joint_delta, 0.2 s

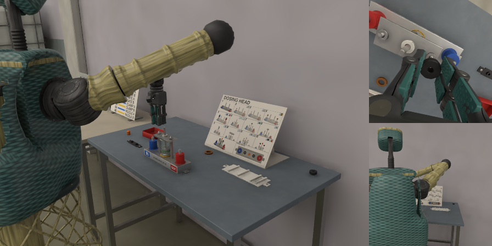R joints 122 47 52 125 -78 -68 -97, 598 -179 204, 0 0 -100, 25 97 0, 28. Torso joints 729. Base. Camera -678 -1042 668, 83 47 -30, 48 -88 -4

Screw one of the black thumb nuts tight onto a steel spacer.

R490498494502486510506494 B500500500
